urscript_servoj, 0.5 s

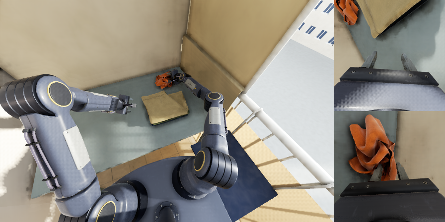R joints 33 88 62 36 129 -20 -131, 830 -299 848, 82 27 -50, 48 16 86, 40. L joints -21 49 -16 101 64 6 5, 581 62 895, 49 -29 -82, -70 43 -57, 70. Torso joints 539. Base. Camera 42 -23 1541, 54 -17 -83, -31 -95 0
servoj([0.5846, 1.5364, 1.0824, 0.6333, 2.2564, -0.3576, -2.2895]) # right
rq_move(163) # right
servoj([-0.3636, 0.8474, -0.2787, 1.7586, 1.1093, 0.1018, 0.0796]) # left
rq_move(93) # left
set_torso([0.539])
set_base([0.000, 0.000, 0.0000])

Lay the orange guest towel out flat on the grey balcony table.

servoj([0.6039, 1.5969, 1.2146, 0.6401, 2.2711, -0.2941, -2.4302]) # right
rq_move(223) # right
